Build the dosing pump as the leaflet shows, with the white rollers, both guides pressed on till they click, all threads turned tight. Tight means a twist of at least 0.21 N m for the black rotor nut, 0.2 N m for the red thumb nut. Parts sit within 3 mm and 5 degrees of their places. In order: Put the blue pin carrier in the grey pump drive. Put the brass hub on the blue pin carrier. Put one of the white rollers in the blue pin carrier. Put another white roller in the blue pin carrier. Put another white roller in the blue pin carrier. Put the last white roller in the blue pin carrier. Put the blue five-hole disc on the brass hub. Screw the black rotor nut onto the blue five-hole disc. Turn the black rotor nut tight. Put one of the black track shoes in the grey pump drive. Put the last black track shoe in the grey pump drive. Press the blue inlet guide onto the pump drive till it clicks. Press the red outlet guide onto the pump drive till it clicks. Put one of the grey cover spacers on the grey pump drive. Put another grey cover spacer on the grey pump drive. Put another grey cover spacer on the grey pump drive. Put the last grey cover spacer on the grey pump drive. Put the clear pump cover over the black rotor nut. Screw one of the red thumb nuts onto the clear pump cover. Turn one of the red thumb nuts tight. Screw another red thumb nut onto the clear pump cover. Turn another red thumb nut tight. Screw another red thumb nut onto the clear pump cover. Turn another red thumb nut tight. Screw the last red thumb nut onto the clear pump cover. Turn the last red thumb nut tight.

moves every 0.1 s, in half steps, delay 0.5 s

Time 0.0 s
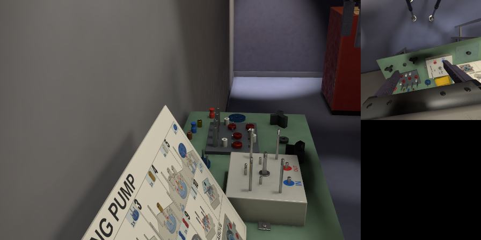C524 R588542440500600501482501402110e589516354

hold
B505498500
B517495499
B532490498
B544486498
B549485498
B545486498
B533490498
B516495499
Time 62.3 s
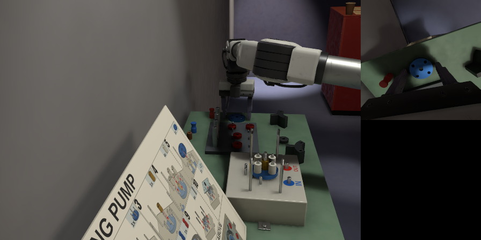C524 R541623531501600500596499473071e550553442

hold
R500500500500500500460
R500500500500500500490
R500496500500500500490
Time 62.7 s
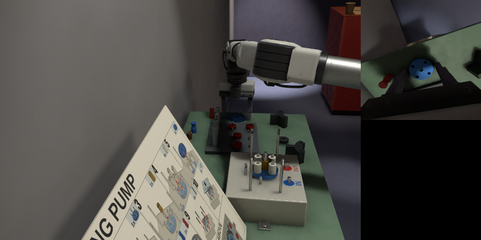C524 R541624531500600500596500473071e550553442

R501480496500500500490
R499458490
R498438471
R499430452500502500500
R497424437
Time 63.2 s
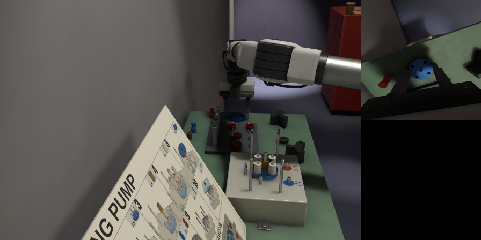C524 R541624531500600500596500473056e550553442

R499426428
R499434419
R501446411
R498458403
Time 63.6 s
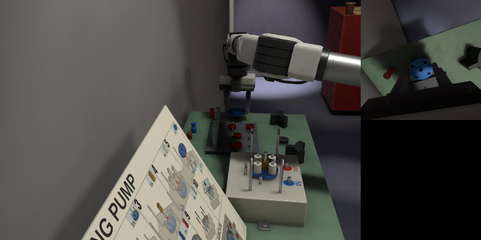C524 R541616529500600500596500473056e549548438

R499466399500500500500
R499472397
R499472397e507500397
R498472395e508518398
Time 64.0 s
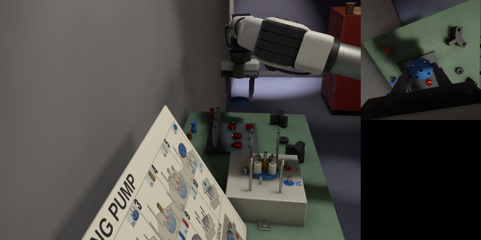C524 R541601514500600501596501472056e547538423

R498474395e516514400
R499474397
R499474397
R499476397
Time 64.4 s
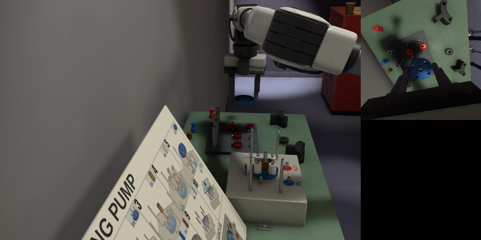C524 R541593492499600501596501472056e547532401

R498480395
R500488394
R500496394
R498504395500500500500e564506414
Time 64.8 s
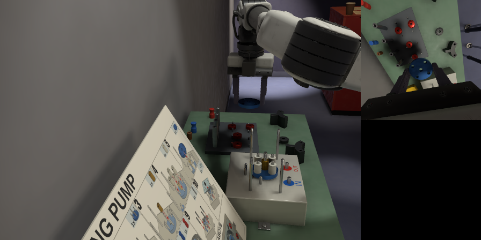C524 R541588470499600501596501472056e551534379

R497514399e567508419
R500532415e555522435
R501546435e539530454
R499544459
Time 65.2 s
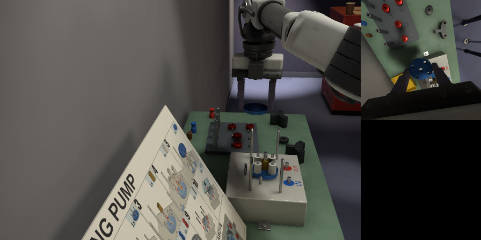C524 R541583448500600501596500472056e560534359

R499534475
R501518487
hold
R500500500
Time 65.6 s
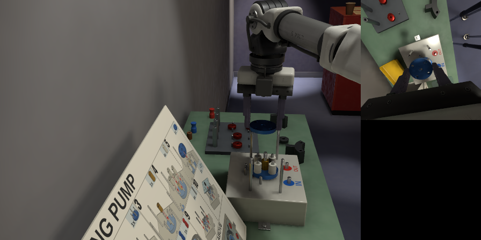C524 R540586429500600501596501472056e574538342

hold
hold
R500502500500502500500
R500506500499504498500
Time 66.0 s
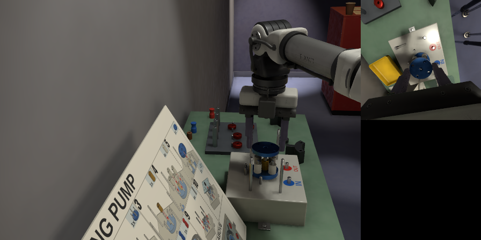C524 R540594420500600500596500472056e578542337

R500508500499504498500
R500510500
R500510500
R500510500
R500510500
R500510500
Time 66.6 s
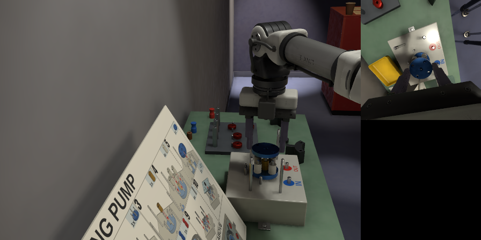C524 R540595420500600500596500470056e577542337

R500510500
R501510502
R501510502
R500508500
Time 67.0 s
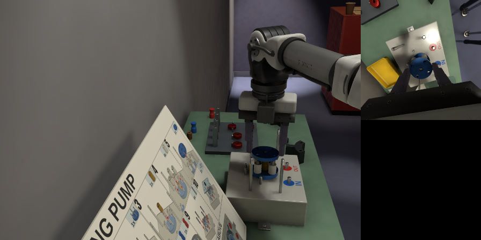C524 R540597420501600500595499470056e577543337

R500506500
hold
hold
R500500500
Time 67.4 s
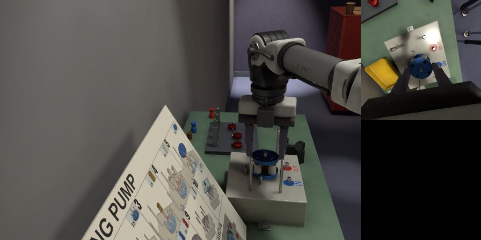C524 R540599420501600500595499470056e577544337

hold
hold
hold
R498502501500500500510
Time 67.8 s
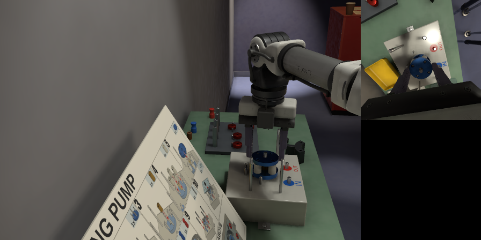C524 R540600420500600500595500470056e577544337

R498502501500500500508
hold
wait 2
R500500500
R502492499
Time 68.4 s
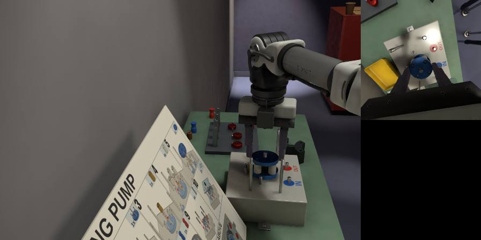C524 R540600420501600500595499470056e577544337

R502476499
R504458505500494500500
R510442520500484500500
R517438541500474500500
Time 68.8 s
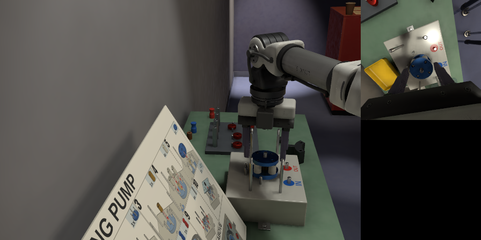C524 R540600420501600500595499470064e577545337

R528448565500468500500
R537466581500466500475
R541484590500464500500e452466569
R540502593500464500500e441492572
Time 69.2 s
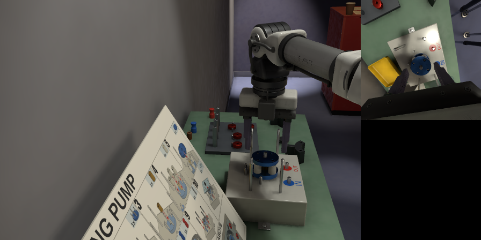C524 R541594421500600500596500473064e577542338

R540520593500466500500e437510573
R538536587500466500500e438524575
R534552580502464499500e449522570
R533564574502464499500e459510571
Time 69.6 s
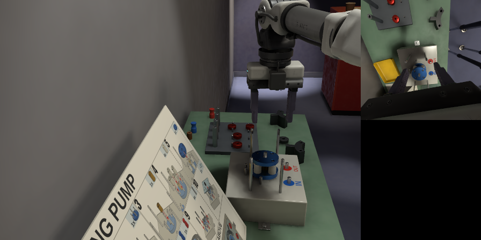C524 R547584436500600500600500496064e572531346

R532570570500464500500e465504576
R532570570500466500500e466508580
R532570570502466501500
R531566566502466501500
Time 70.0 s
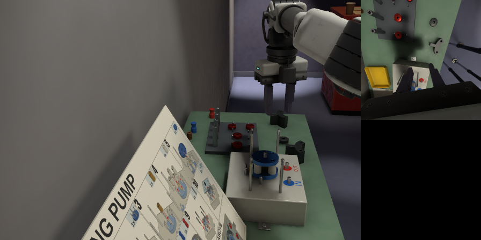C524 R556589455500600499598500522039e559532363

R527562559500468500500
R522552550500474500500
R516540537502482499500
R510526522502488499500
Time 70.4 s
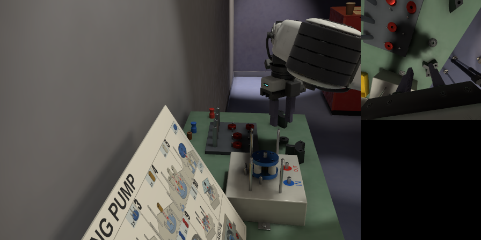C524 R563604471501600499589500546039e551534379

R505512509
hold
R500500500
hold
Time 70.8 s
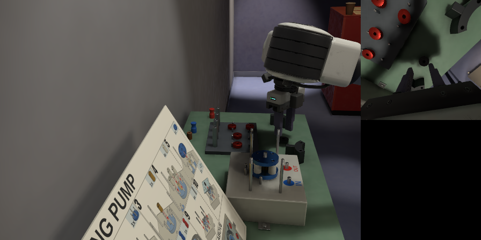C524 R568616482500600499577500564039e546537396

R500504500
R498516501
R498524501501498502500
R498524501
R500518500500500500500
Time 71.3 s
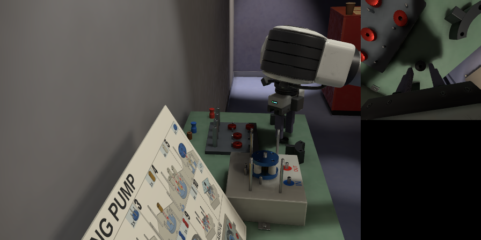C524 R569619484501600500574500567039e545539399

R500510500
hold
hold
R500500500500500500460
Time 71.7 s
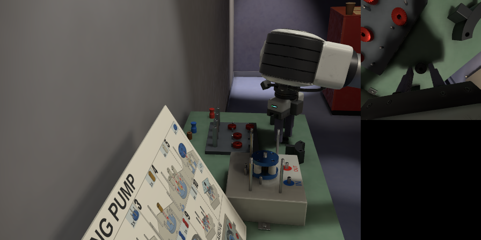C524 R568622484500600500574500568039e545540400

hold
hold
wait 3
R500498500
R499484498500496500500
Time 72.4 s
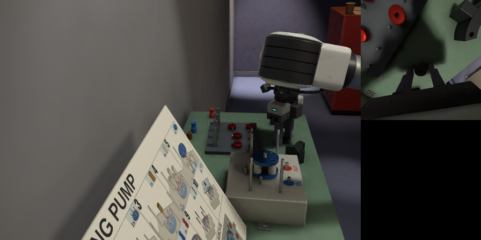C524 R568624484500600500574500568039e544542400

R498464492500492500500
R490446478500484500500
R483436459500476500500
R476432444500470500500e520478428
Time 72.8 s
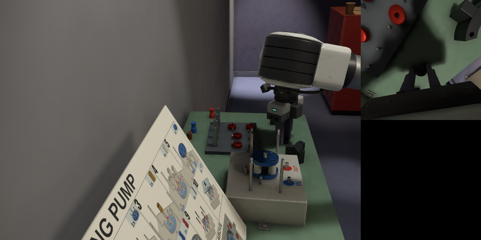C524 R568624484500600500574500568028e544542400

R472432435500466500500e519502416
R468432430498466499500e526492414
R468434428498466499500e536478418
R468432430498466501500e532498419
